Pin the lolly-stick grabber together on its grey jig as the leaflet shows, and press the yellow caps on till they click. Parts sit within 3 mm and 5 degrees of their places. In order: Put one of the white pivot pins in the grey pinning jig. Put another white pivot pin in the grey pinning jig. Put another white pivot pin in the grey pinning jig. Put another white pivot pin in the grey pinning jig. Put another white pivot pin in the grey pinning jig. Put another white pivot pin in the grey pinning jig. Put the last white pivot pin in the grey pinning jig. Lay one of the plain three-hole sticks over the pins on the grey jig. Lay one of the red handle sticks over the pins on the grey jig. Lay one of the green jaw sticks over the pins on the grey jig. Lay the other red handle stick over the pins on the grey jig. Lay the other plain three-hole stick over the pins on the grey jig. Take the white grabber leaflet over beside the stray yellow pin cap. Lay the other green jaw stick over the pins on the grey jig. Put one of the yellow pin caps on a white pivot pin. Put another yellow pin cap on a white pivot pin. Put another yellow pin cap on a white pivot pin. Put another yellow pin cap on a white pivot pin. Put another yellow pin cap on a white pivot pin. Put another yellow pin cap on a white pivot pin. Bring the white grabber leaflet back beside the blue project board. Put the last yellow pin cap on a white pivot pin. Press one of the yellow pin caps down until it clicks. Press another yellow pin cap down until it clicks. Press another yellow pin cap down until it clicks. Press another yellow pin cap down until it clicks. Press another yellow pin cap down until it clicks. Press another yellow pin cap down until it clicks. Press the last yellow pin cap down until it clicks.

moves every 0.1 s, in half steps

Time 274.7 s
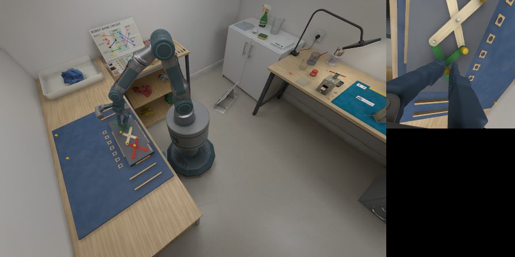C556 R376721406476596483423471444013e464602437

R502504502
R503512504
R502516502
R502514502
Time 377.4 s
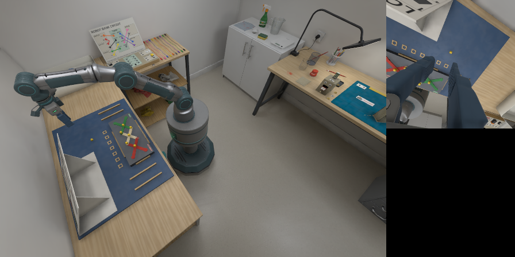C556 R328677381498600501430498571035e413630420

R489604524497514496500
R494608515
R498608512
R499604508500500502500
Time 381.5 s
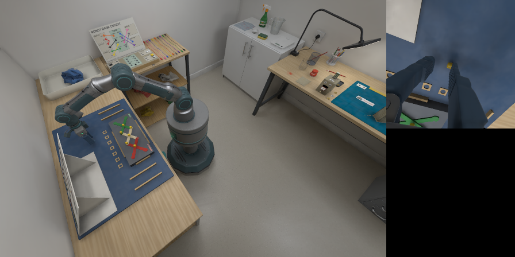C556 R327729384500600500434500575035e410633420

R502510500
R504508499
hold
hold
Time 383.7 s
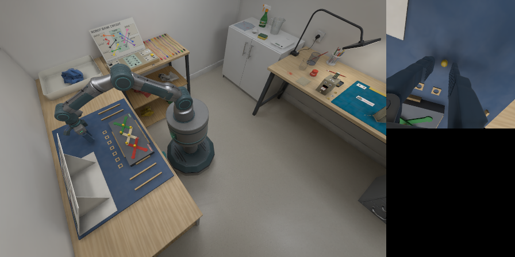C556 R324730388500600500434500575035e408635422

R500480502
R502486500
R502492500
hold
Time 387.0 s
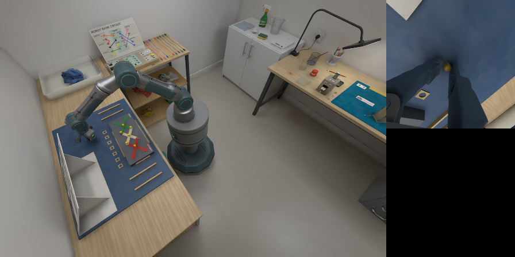C556 R324734386473596512413471540020e417628418

hold
R500502502500498500490
hold
hold
R502500500500500500496
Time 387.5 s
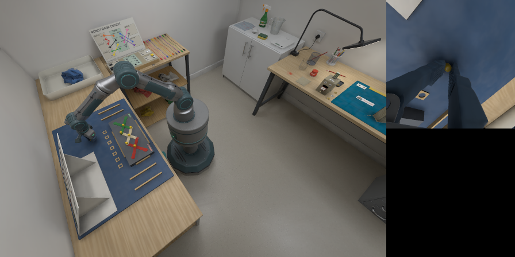C556 R324734386473596512413471539013e417628418

hold
R502500500500500500496
hold
hold
R506488501
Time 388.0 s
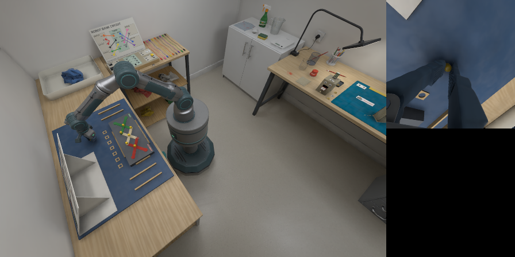C556 R324734386473596512413471539013e417628418

R514478500
R542468500500494502500
R572466498500486500500
R597468499500480500500
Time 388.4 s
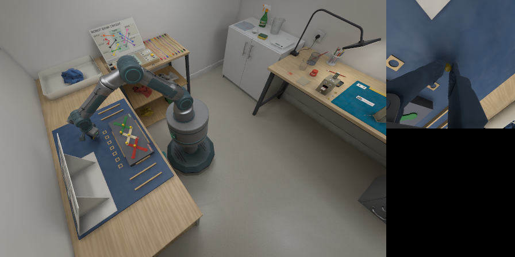C556 R334728386472595510410470533013e424622420

R609474499500480498500
R613478498500480498500
R615478498500480498500
R615478498500478498500
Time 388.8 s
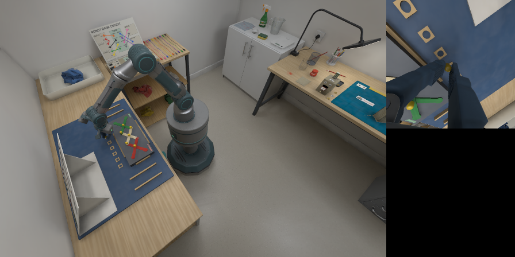C556 R357724385471595506407470520013e440612425

R615478498500478498500
R613478498502478498500
R613478498502478498500
R613478498500480498500
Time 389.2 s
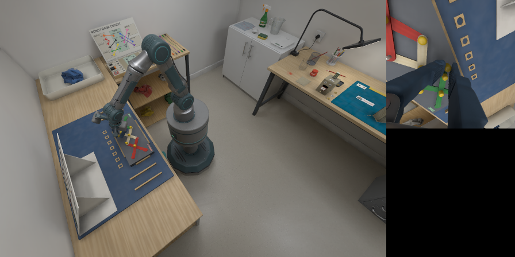C556 R380720385470595502405470505013e457605432

R609478499500480498500
R599484498500480498500
R587492498500482498500
R566504499499488496500
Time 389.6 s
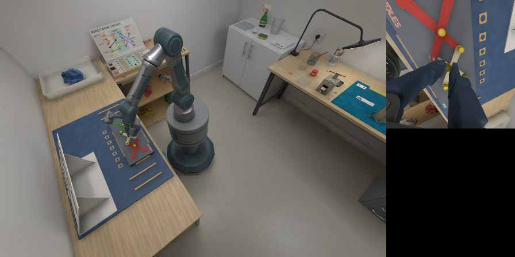C556 R399718384470595498405469492013e471601441

R548512499499492496500
R526516498500496498500
R512514500
R504508501
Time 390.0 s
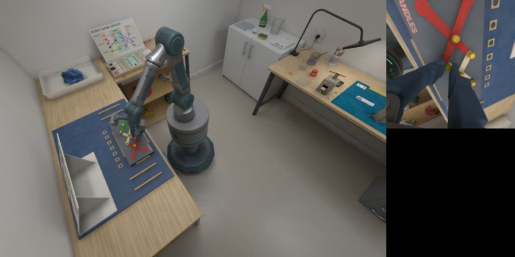C556 R404721384471596497405471490013e473601442

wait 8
R500498502
hold
hold
R500498502
hold
hold
hold
hold
hold
R503506504
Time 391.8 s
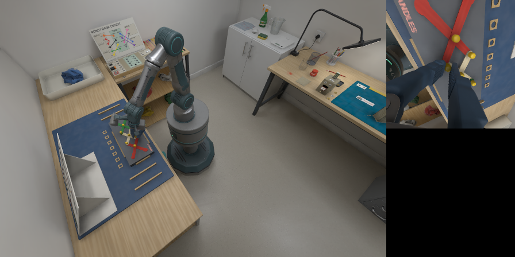C556 R404721384471596497405471490013e472601442

R503512504
R503516504
R502514502
R502510502
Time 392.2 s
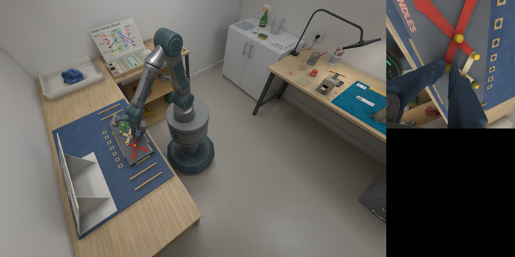C556 R404725384471596497405471490013e471601441

R502506502
hold
hold
hold
R500498502500500500510
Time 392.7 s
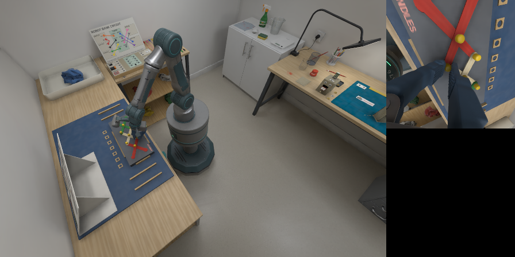C556 R404725385471596497405471490013e471602440

R500498500500500500506
hold
hold
hold
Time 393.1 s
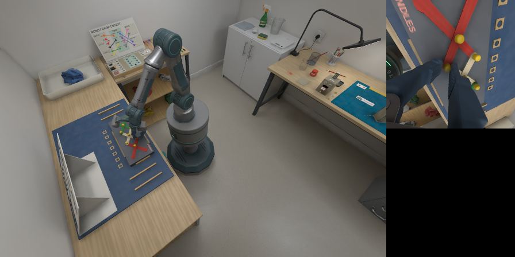C556 R404725384471596497405471490019e470602440

hold
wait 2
R502486502
R502476502
R504470501500500498500
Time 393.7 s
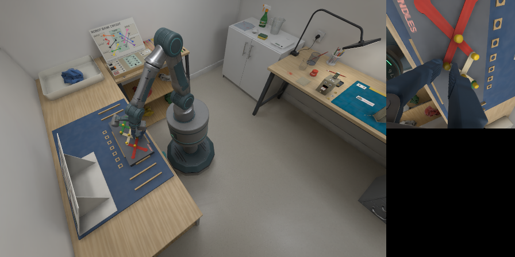C556 R404723384471596497405471490019e472601441

R506472501501500492500
R510480501503500479500
R514492500504500469500
R514500498503500467500
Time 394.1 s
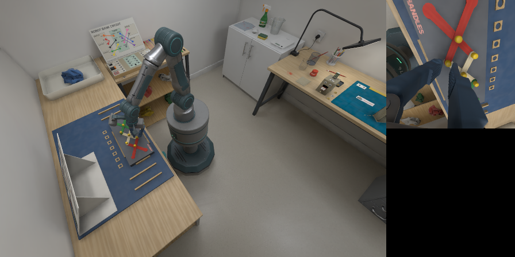C556 R406720384483599498402483490019e471601441

R514500500502500471500
R510500501501500480500
R508500501502500488500
R504500501501500494500
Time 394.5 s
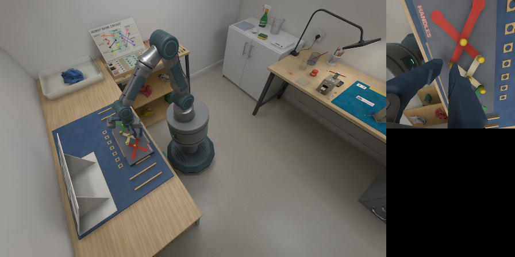C556 R408720384499600500401499490019e466602438

R502498502
hold
hold
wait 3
R502506502
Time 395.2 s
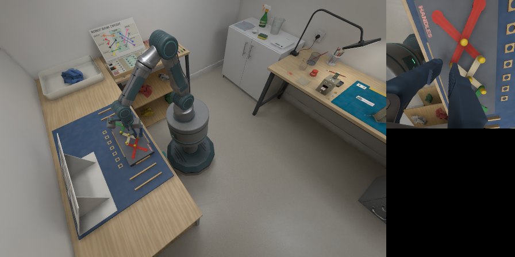C556 R408720384500600500401500490019e466602438

R502514502
R502520502
R500522502
R502520502
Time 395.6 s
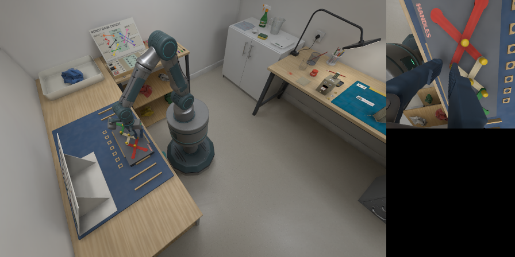C556 R408723384499600500401499490019e464603436

R502522502
hold
R502520502
R502516502
R502512502
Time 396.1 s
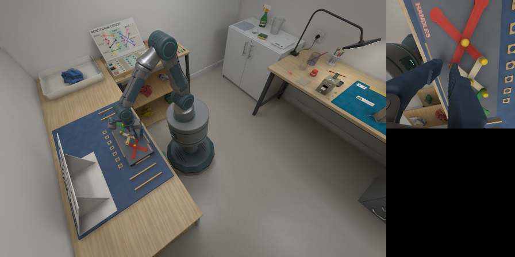C556 R408723384499600499401499490019e464603436

R502506502
R502504502
R502502502
hold
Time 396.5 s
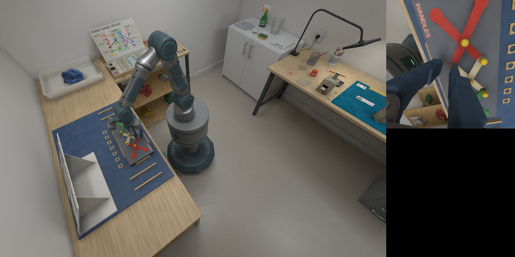C556 R408723384500600500401500490019e464603436

hold
R502494502
R502486498
R503482477
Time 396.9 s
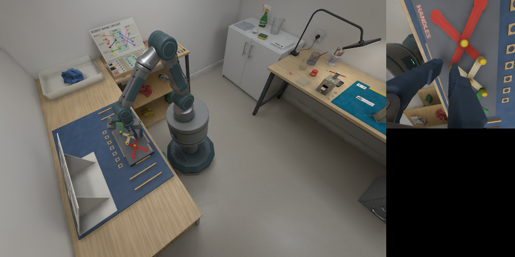C556 R408722384500600500401500490019e465603437

R504484457
R502490443
R502496445
R504502455
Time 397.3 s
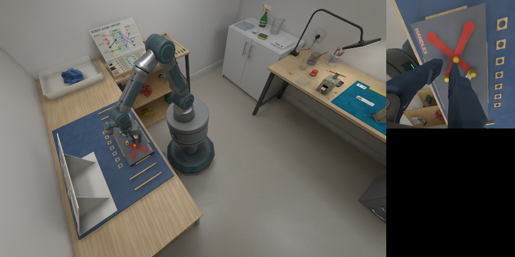C556 R408720372500600500401500490019e462604432

R504506469
R502516484
R499524496
R500524502
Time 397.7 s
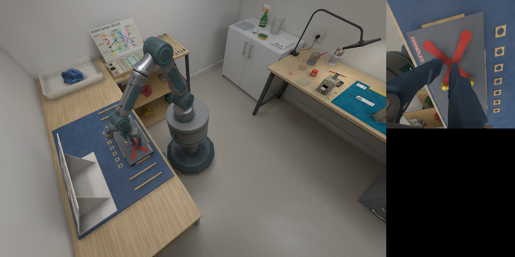C556 R408723369499600500401499490019e460605428

R501522504
hold
hold
R500516502
R500512502
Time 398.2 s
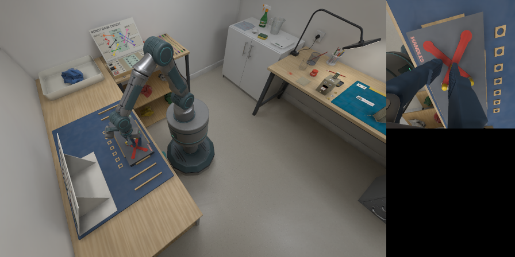C556 R408723369499600499401499490019e460605428

R500506502
R503504504
R503502504
hold
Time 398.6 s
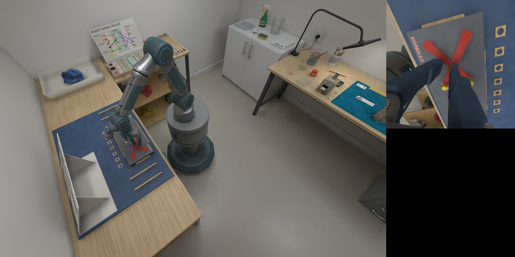C556 R408723369500600500401499490019e460605428

hold
R501494504
R497486505
R477482511
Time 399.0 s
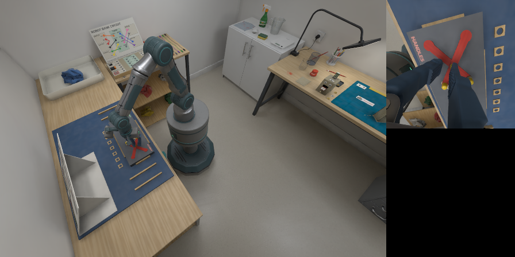C556 R408722369500600500401500490019e460605429

R458484518
R446490520
R448496519
R458500516
